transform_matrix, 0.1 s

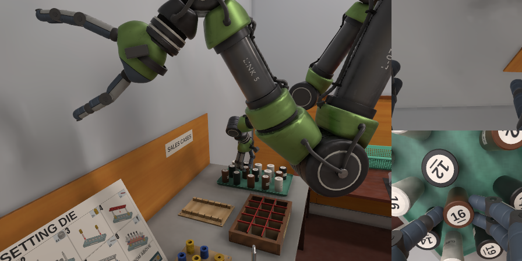R 525 -405 63, 0 0 -100, 45 89 0, 28, tips 0 -22 145, 12 22 147, -12 23 146. L 559 468 601, 88 46 -13, -11 -6 -99, 126, tips 0 75 145, 12 -74 147, -12 -74 147. Base. Camera 201 748 604, 44 -86 -28, -90 -44 -6
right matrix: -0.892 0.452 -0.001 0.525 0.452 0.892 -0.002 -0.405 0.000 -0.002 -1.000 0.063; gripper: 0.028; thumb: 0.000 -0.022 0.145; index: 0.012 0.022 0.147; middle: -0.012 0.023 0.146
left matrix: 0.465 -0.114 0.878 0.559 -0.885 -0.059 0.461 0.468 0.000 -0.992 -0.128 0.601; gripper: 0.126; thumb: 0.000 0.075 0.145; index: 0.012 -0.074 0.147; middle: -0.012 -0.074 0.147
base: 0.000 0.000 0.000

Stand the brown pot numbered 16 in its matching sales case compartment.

right matrix: -0.892 0.452 -0.001 0.525 0.452 0.892 -0.002 -0.405 0.000 -0.002 -1.000 0.065; gripper: 0.012; thumb: 0.000 -0.008 0.139; index: 0.012 0.010 0.142; middle: -0.012 0.011 0.143
left matrix: 0.465 -0.115 0.878 0.559 -0.885 -0.060 0.461 0.468 0.000 -0.992 -0.129 0.601
